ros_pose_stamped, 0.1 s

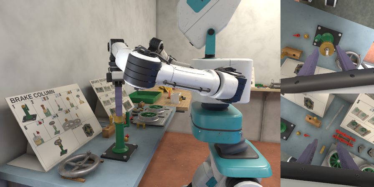R 429 -158 1059, 41 9 -91, 21 -98 0, 60. L 446 150 1005, 0 0 -100, -32 95 0, 55. Camera 226 901 1219, 17 -97 -18, -99 -17 -1
right_pose: {position: {x: 0.4286, y: -0.1583, z: 1.0592}, orientation: {x: -0.971, y: -0.103, z: -0.214, w: 0.023}}
right_gripper: {position: 0.0601}
left_pose: {position: {x: 0.4464, y: 0.1501, z: 1.0052}, orientation: {x: -0.161, y: 0.987, z: -0.001, w: 0.001}}
left_gripper: {position: 0.0546}

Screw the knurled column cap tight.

right_pose: {position: {x: 0.4285, y: -0.1584, z: 1.0593}, orientation: {x: -0.971, y: -0.103, z: -0.214, w: 0.023}}
left_pose: {position: {x: 0.4469, y: 0.1498, z: 1.0065}, orientation: {x: -0.389, y: 0.921, z: 0.000, w: 0.001}}
